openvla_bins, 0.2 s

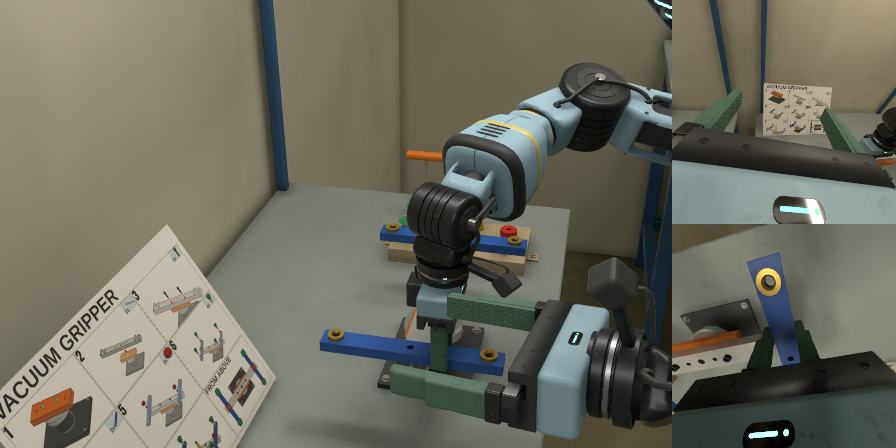R 142 172 1069, 5 88 48, -29 47 -83, 30. L 79 92 629, -88 -11 45, 46 -36 81, 110. Base. Camera 825, -5 -87 -48

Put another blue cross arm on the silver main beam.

128 131 130 128 128 128 0 128 128 128 128 128 128 255 128 128 128
